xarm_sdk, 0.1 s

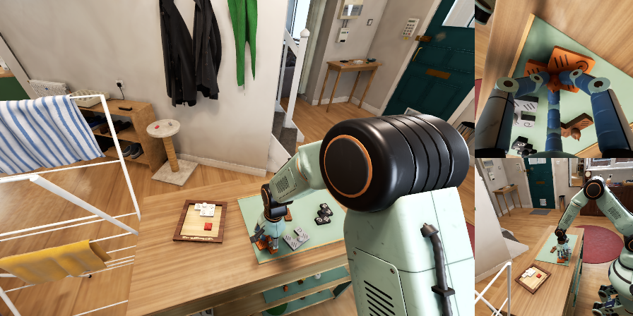R 416 85 859, 0 -1 -100, 97 23 0, 16, tips 0 -15 146, 14 8 146, -14 8 146. Base. Camera 59 208 1532, 78 -2 -62, -2 -100 0
arm.set_servo_cartesian([416.0, 85.2, 858.9, -179.8, 0.3, 103.3])
arm.set_gripper_position(95)
arm.move_thumb(0.0, -15.1, 145.9)
arm.move_index(14.0, 8.3, 145.8)
arm.move_middle(-14.1, 8.2, 145.6)
base.move(0.0, 0.0, 0.0)

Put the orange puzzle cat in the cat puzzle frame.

arm.set_servo_cartesian([416.0, 87.2, 878.0, -179.8, 0.3, 103.8])
arm.set_gripper_position(5)
arm.move_thumb(0.0, 2.1, 136.5)
arm.move_index(-8.0, -4.7, 131.9)
arm.move_middle(7.3, -4.4, 131.3)
